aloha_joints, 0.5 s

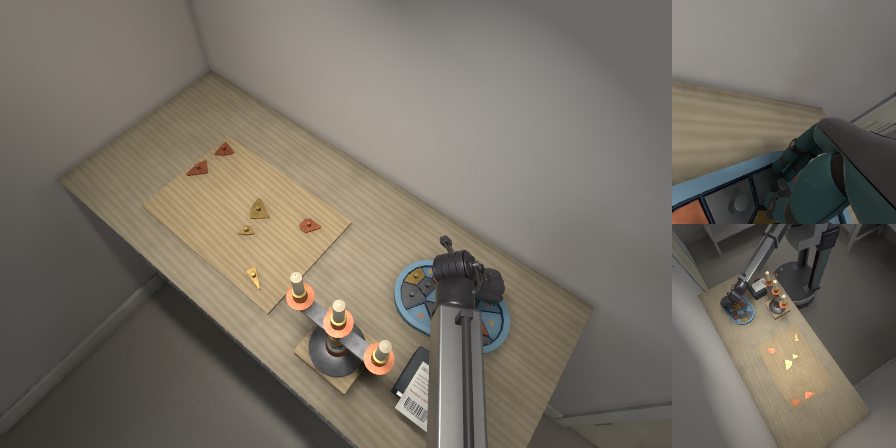R joints -38 83 317 -37 -75 82, 771 439 38, 1 1 -100, 81 -59 0, 21, tips 15 29 122, 24 65 123, 6 65 123, -9 31 78, -18 32 69. Torso joints 695. Base. Camera 285 423 971, 33 36 -87, 74 -67 1
[-0.666, 1.449, 0.317, -0.640, -1.302, 1.430, 0.23, 0.015, 0.029, 0.122, 0.024, 0.065, 0.123, 0.006, 0.065, 0.123, -0.009, 0.031, 0.078, -0.018, 0.032, 0.069, 0.695, 0.000, 0.000, 0.000]

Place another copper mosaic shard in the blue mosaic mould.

[-0.673, 1.560, 0.313, -0.626, -1.400, 1.379, 0.22, 0.015, 0.030, 0.122, 0.024, 0.065, 0.124, 0.006, 0.065, 0.123, -0.009, 0.031, 0.078, -0.018, 0.032, 0.070, 0.695, 0.000, 0.000, 0.000]
